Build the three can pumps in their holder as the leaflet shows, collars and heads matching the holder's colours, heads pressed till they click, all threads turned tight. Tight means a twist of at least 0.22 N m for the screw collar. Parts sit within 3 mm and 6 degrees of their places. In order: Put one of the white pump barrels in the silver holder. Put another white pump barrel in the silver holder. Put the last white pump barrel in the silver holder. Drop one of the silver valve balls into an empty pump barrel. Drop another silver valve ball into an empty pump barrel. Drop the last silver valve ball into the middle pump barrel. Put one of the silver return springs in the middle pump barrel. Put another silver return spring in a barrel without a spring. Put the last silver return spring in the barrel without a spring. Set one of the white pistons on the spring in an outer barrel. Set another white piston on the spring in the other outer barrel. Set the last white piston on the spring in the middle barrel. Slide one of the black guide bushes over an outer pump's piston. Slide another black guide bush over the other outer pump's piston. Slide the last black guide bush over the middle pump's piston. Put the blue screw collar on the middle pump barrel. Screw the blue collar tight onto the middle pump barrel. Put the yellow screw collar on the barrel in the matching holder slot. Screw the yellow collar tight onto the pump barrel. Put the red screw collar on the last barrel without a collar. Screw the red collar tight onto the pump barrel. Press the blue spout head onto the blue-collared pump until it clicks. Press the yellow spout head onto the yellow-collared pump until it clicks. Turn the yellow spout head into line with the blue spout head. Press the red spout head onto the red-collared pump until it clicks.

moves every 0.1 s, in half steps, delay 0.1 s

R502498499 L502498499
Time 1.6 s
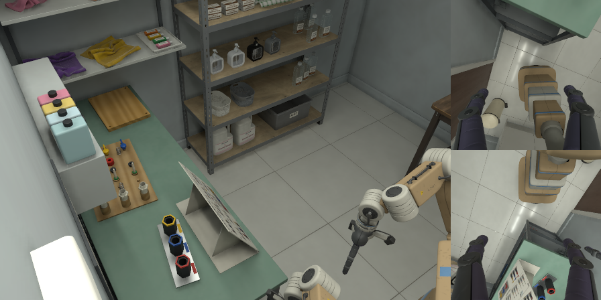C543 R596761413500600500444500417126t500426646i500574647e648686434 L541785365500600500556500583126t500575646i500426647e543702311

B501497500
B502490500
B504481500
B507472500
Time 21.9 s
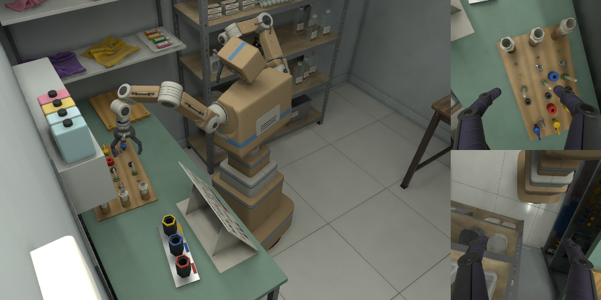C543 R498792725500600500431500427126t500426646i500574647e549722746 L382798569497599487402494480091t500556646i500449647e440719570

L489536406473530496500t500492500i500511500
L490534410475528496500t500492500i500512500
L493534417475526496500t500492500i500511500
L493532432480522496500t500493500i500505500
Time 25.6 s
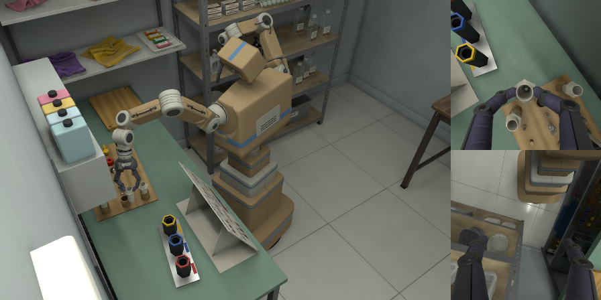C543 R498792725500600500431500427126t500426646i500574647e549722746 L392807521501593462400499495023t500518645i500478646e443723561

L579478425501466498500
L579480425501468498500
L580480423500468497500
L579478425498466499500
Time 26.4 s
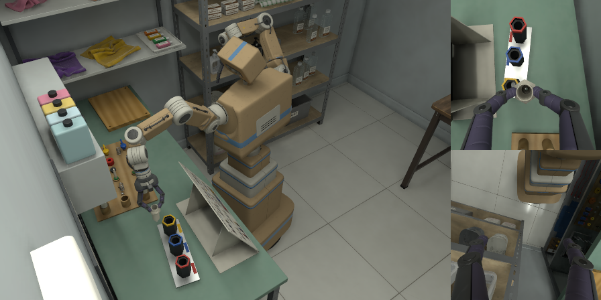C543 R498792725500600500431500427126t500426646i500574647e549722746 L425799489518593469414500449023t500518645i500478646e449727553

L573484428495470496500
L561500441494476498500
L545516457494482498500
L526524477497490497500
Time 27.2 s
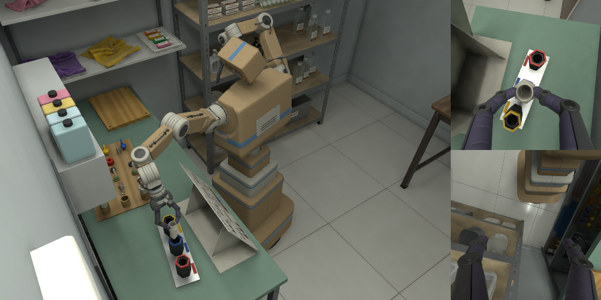C543 R498792725500600500431500427126t500426646i500574647e549722746 L442802471528592472430500429023t500518645i500478646e446738545

L502498501
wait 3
L504498501500498500500
L504500501500496500500
L504502501500496500500
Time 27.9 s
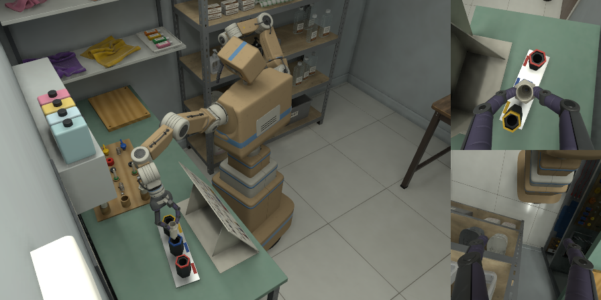C543 R498792725500600500431500427126t500426646i500574647e549722746 L442802471529592472430500429023t500518645i500478646e446738545

L505502504500494500500
L505500504500494500500
L506500502500494500500
L504508501
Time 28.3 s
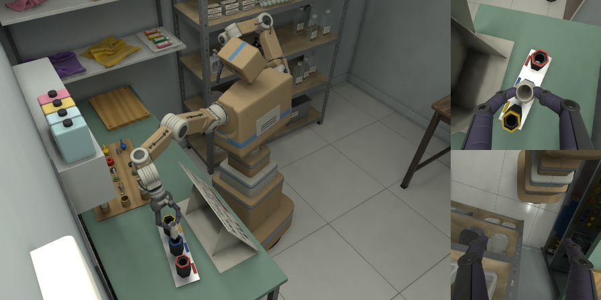C543 R498792725500600500431500427126t500426646i500574647e549722746 L443803472530592473433500426023t500518645i500478646e445739545

L504520501500496500500
L502534501
L502546501
L503552500
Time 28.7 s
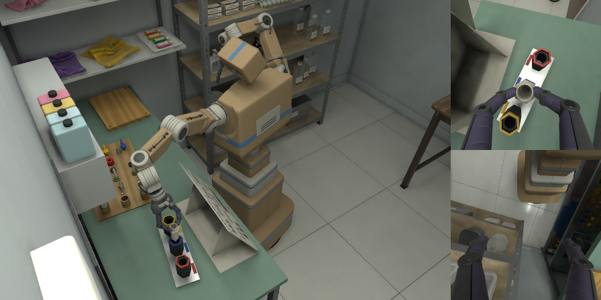C543 R498792725500600500431500427126t500426646i500574647e548722746 L443807472531591474435500424023t500518645i500478646e445741543

L503552500
L501548498
L500540500
L502530501
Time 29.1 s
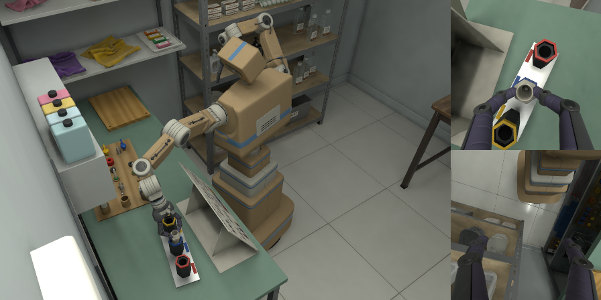C543 R498792725500600500431500427126t500426646i500574647e549722746 L443818472531591474435500424023t500518645i500478646e447745540

L502520501
L503508500
L503502500
hold
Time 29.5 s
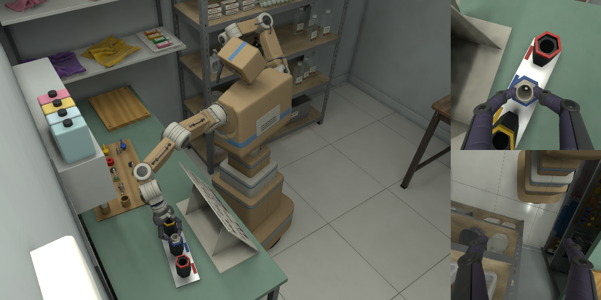C543 R498792725500600500431500427126t500426646i500574647e549722746 L443824472531591474435500424023t500518645i500478646e447747539

hold
Lt500486495i500523491
Lt500494498i500511497
Lt500501500i500499500
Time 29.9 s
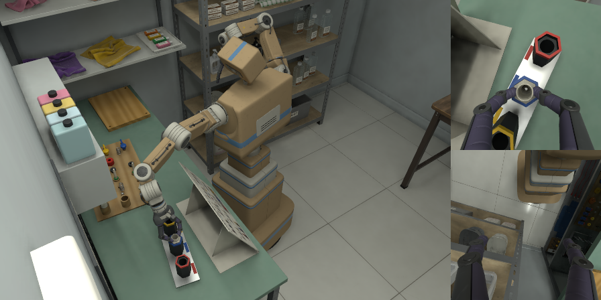C543 R498792725500600500431500427126t500426646i500574647e548722746 L443824471531591474435500424024t500519646i500478646e447747539

Lt500502500i500497500
Lt500504500i500496500
L503486503t500507500i500495500
L501472506t500504500i500498500
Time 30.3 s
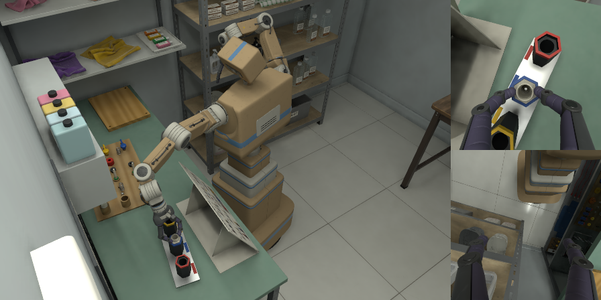C543 R498792725500600500431500427126t500426646i500574647e548722746 L443824471531591474435500424031t500523646i500475647e447747539

L488464524503502503500t500505500i500497500
L473468550505504504500
L461476574505506504500
L454486586506508505500t500501500
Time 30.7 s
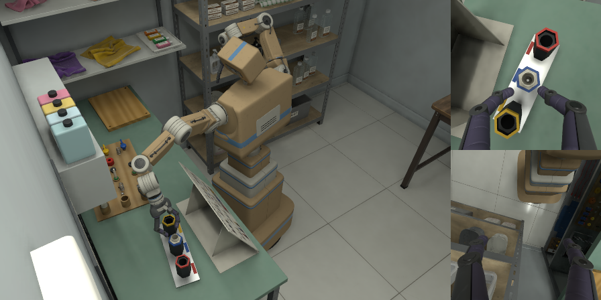C543 R498792725500600500431500427126t500426646i500574647e549722746 L438818479529592475433500426040t500529646i500472647e448741542

L450492591508508506500
L447494594508508506500
L446494595508508506500
L448492597508508506500
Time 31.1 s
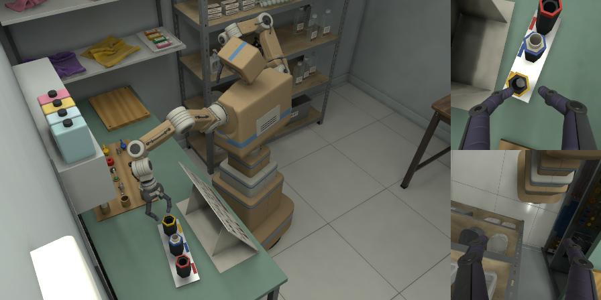C543 R498792725500600500431500427126t500426646i500574647e548722746 L427816497524594476429500430041t500529646i500471647e452733546

L448494597509508505500
L447494594509508505500
L447494594508508506500
L447494594508508506500
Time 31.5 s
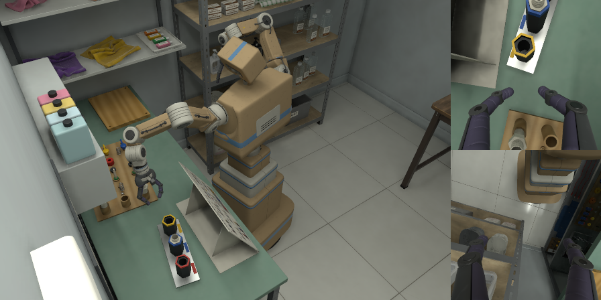C543 R498792725500600500431500427126t500426646i500574647e548722746 L415815517519596479424501434041t500529646i500471647e451729549

L447492594506508505500
L447494594506508505500
L453496583506508505500
L461498571506506505500
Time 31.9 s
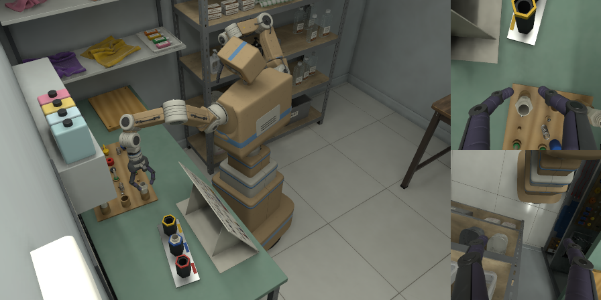C543 R498792725500600500431500427126t500426646i500574647e548722746 L404814536515597481421500439041t500529646i500471647e446728553

L475504547505504504500
L488514524
L498514509503500503500
hold
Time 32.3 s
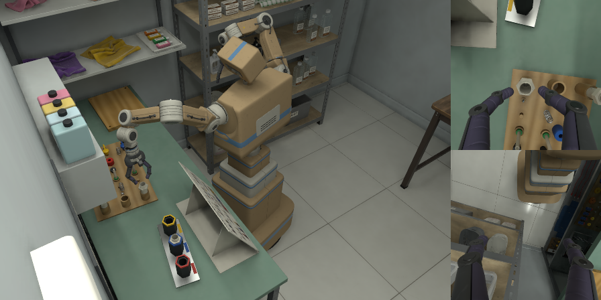C543 R498792725500600500431500427126t500426646i500574647e548722746 L399817545513598483419500441041t500529646i500471647e442729555

hold
hold
hold
L503502500
L502518501
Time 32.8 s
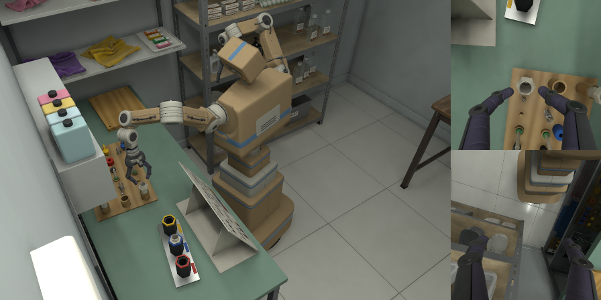C543 R498792725500600500431500427126t500426646i500574647e549722746 L399817545512598484419500441041t500529646i500471647e442730554

L503532503t500495500i500505500
L503536503498502499500
L503528503t500495500i500505500
L502514501t500495500i500505500
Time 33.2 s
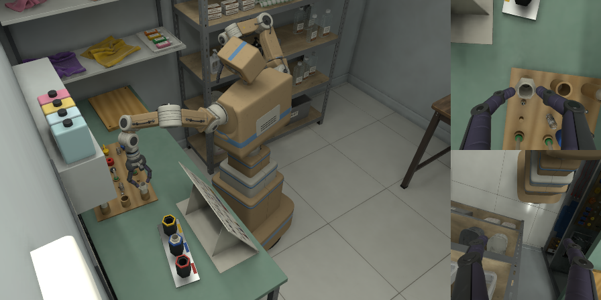C543 R498792725500600500431500427126t500426646i500574647e549722746 L399824545513598483419500442033t500525646i500475647e441733553

Lt500495500i500505500
Lt500495500i500505500
Lt500496499i500506498
Lt500491496i500516494
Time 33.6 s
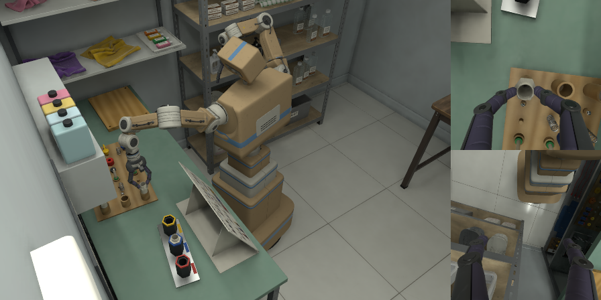C543 R498792725500600500431500427126t500426646i500574647e549722746 L399825546512598483419500442026t500521646i500478647e440734552

Lt500485494i500524490
L504492501t500484493i500524490
L504476501t500484494
L503454500
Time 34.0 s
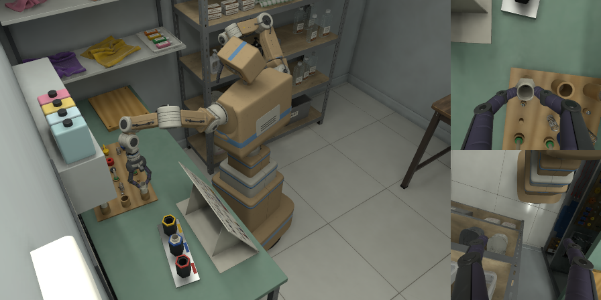C543 R498792725500600500431500427126t500426646i500574647e549722746 L399824546512598483419500442023t500520645i500480646e440734552

L504424498
L510410490500494500500
L524424470502482501500
L539448449502472501500
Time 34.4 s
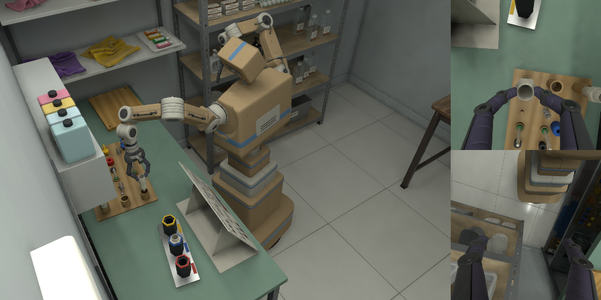C543 R498792725500600500431500427126t500426646i500574647e549722746 L400809544512598483420500439023t500520645i500480646e444727556

L548468434502464501500
L551480431500462503500
L551486431500460503500
L552486429500460500500
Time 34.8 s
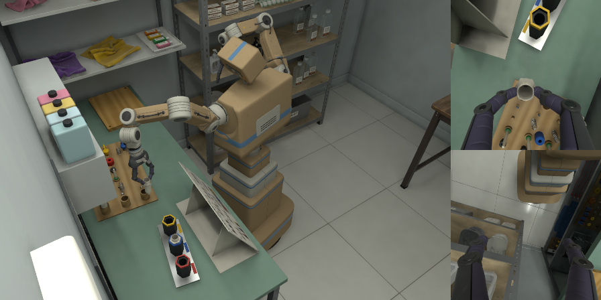C543 R498792725500600500431500427126t500426646i500574647e548722746 L409804531514598488438500421023t500520645i500480646e451725554

L552486429500460500500
L552486429498462499500
L552486429498462499500
L552486429500462497500
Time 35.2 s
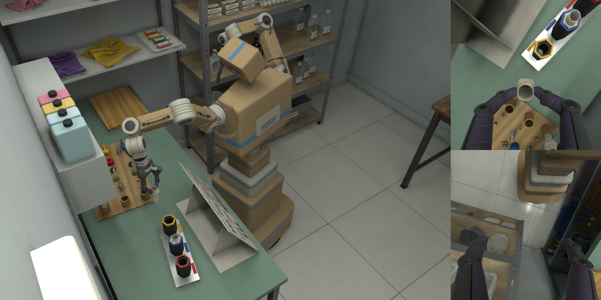C543 R498792725500600500431500427126t500426646i500574647e548722746 L420802516517598494463500407023t500520645i500480646e453726551

L551486431500462497500
L551486431498462496500
L545488441497466497500
L537492451497472497500
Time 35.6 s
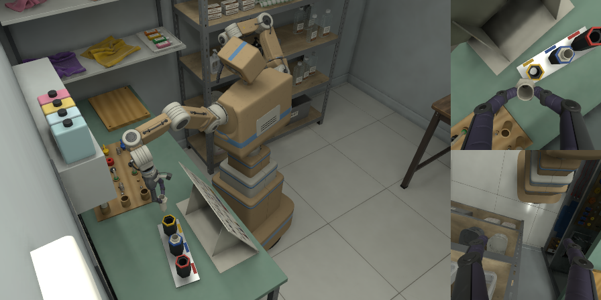C543 R498792725500600500431500427126t500426646i500574647e549722746 L430799502520598499490501401023t500520645i500480646e447731550

L524506468498484499500
L513514484498492499500
L507510495
hold
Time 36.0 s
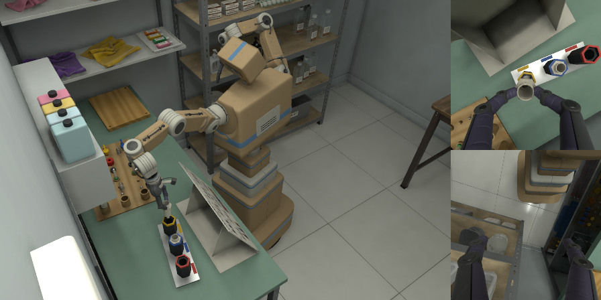C543 R498792725500600500431500427126t500426646i500574647e549722746 L434801496520598501501500400023t500520645i500480646e442737548

hold
hold
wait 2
L503500500500504500500
L503504500500506500500
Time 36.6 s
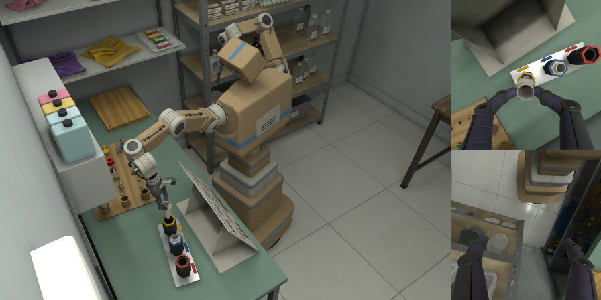C543 R498792725500600500431500427126t500426646i500574647e549722746 L434801496521598500501500400023t500520645i500480646e443737548

L504504501500506500500
L504506501500506500500
L504512501500506500500
L503522500
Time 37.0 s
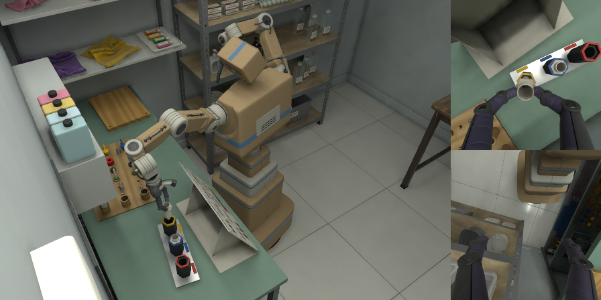C543 R498792725500600500431500427126t500426646i500574647e549722746 L434803496521598499496500400023t500520645i500480646e444736547

L503538500
L503550500
L503554500
L503552500
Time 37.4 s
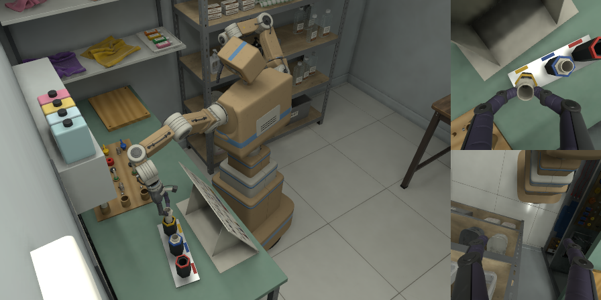C543 R498792725500600500431500427126t500426646i500574647e548722746 L434812496521598499495500400023t500520645i500480646e448739543

L502546501
L502538501
L502528501
L503516500
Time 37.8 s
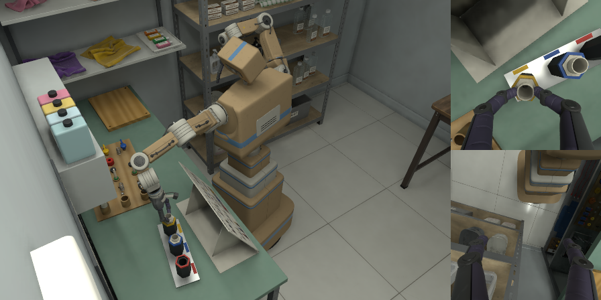C543 R498792725500600500431500427126t500426646i500574647e548722746 L434822496521598499495500400023t500520645i500480646e452743539

L503506500
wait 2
Lt500490497i500516495
Lt500498499i500504499
Lt500501500i500499500e499494504
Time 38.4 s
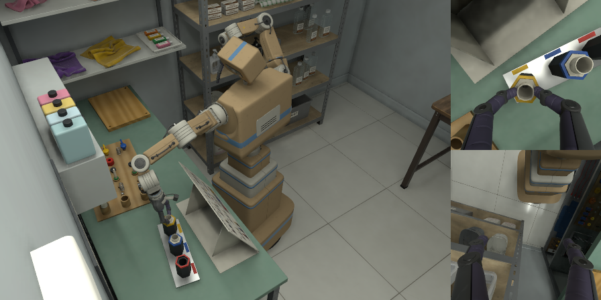C543 R498792725500600500431500427126t500426646i500574647e548722746 L434824496521598499495500400024t500520646i500480646e453744538

L503494500t500503500i500497500
L500480503499502502500t500505500i500495500e496482512
L492468504497510503500t500502500i500498500e499468520
L466464516492530509500t500505500i500495500e514454524
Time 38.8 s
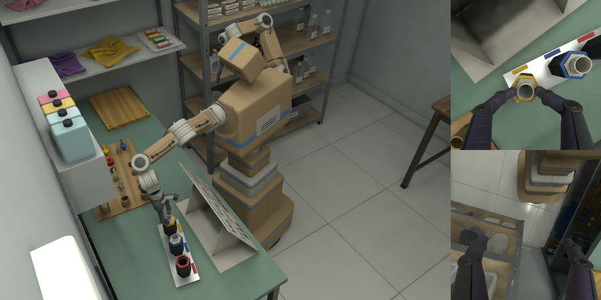C543 R498792725500600500431500427126t500426646i500574647e548722746 L434823496521598499495500400029t500523646i500477647e453742540

L438470529486552514500t500504500
L413482540477572515500
L398490544473584514500
L393494547467588509500t500501500
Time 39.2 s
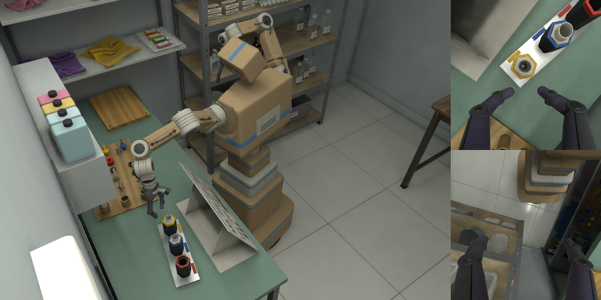C543 R498792725500600500431500427126t500426646i500574647e548722746 L421817501510598483462489408040t500529646i500472647e457733544

L390494547462588505500
L393494547457584499500
L393494547454582494500
L393496547449578490500
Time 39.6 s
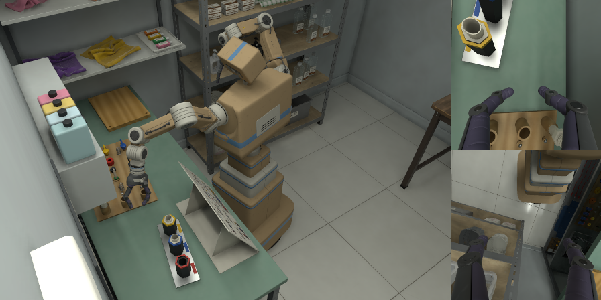C543 R498792725500600500431500427126t500426646i500574647e548722746 L398816510489590458417469454042t500530646i500471647e453728549

L391496546443576485500
L394496543440568479500
L395498544438564475500
L411500536445552476500
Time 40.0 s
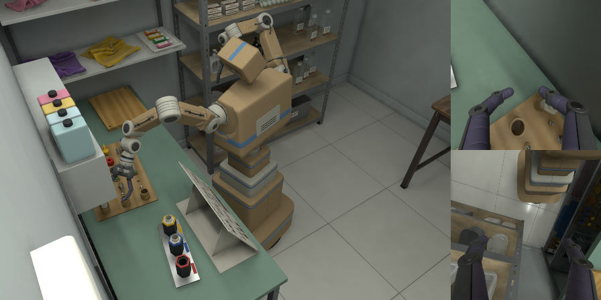C543 R498792725500600500431500427126t500426646i500574647e549722746 L377815518472574439405471509042t500530646i500471647e436729560

L431502529454540481500
L459508516469524488500
L482516506485510496500
L497512500
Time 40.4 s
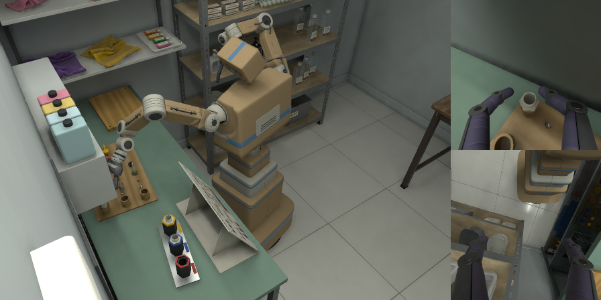C543 R498792725500600500431500427126t500426646i500574647e549722746 L358816525460555427412499547042t500530646i500471647e421736572

hold
L504496498
hold
hold
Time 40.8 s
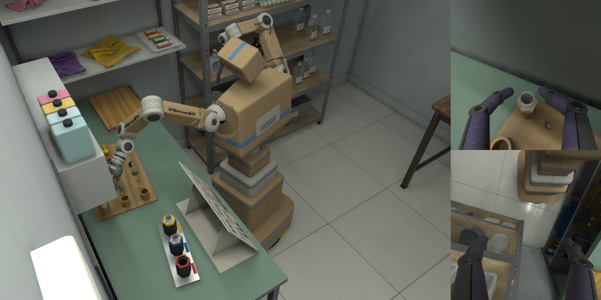C543 R498792725500600500431500427126t500426646i500574647e549722746 L357818525459553426413500549042t500530646i500471647e420738572

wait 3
L502506501
L502522501498500499500
L502532501t500495500i500505500
L502532501
